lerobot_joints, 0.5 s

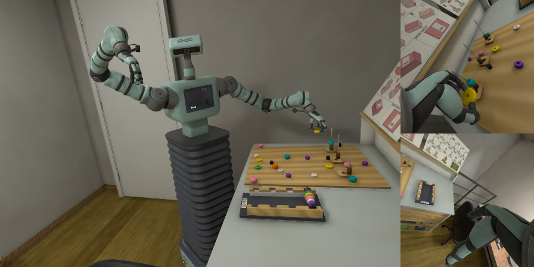R joints 39 127 -9 101 149 -91 42, 339 -421 513, 0 0 -100, 100 0 0, 81, tips 13 -10 103, 18 89 104, 3 90 105. L joints 17 53 0 92 71 -84 37, 496 456 110, -1 0 -100, -100 -9 1, 17, tips 14 -18 91, 14 -59 92, 5 -37 55. Torso joints 399. Base. Camera 1289 -704 565, -84 47 -29, 52 85 -13
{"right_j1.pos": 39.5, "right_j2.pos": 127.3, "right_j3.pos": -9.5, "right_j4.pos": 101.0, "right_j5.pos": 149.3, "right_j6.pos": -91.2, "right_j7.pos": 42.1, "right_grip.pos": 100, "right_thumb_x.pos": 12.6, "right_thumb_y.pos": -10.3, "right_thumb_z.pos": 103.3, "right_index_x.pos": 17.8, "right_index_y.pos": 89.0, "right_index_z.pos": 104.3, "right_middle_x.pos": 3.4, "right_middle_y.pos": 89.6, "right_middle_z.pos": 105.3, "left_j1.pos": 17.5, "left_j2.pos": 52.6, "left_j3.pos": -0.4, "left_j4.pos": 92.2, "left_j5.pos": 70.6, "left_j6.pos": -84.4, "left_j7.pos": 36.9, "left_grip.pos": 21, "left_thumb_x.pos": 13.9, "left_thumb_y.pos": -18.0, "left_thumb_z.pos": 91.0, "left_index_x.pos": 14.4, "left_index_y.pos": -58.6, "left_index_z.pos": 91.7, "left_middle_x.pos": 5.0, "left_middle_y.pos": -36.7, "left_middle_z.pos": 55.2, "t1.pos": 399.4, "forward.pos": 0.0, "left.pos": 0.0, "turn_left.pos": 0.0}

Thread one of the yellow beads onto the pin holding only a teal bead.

{"right_j1.pos": 39.5, "right_j2.pos": 127.5, "right_j3.pos": -9.3, "right_j4.pos": 100.9, "right_j5.pos": 149.6, "right_j6.pos": -91.4, "right_j7.pos": 42.1, "right_grip.pos": 100, "right_thumb_x.pos": 12.6, "right_thumb_y.pos": -10.3, "right_thumb_z.pos": 103.3, "right_index_x.pos": 17.8, "right_index_y.pos": 89.0, "right_index_z.pos": 104.3, "right_middle_x.pos": 3.4, "right_middle_y.pos": 89.6, "right_middle_z.pos": 105.3, "left_j1.pos": 36.3, "left_j2.pos": 51.8, "left_j3.pos": -4.0, "left_j4.pos": 75.9, "left_j5.pos": 73.4, "left_j6.pos": -90.0, "left_j7.pos": 33.4, "left_grip.pos": 3, "left_thumb_x.pos": 14.4, "left_thumb_y.pos": -22.8, "left_thumb_z.pos": 89.1, "left_index_x.pos": 15.4, "left_index_y.pos": -51.5, "left_index_z.pos": 88.8, "left_middle_x.pos": 5.0, "left_middle_y.pos": -37.2, "left_middle_z.pos": 53.3, "t1.pos": 398.5, "forward.pos": -0.1, "left.pos": 0.0, "turn_left.pos": 0.0}
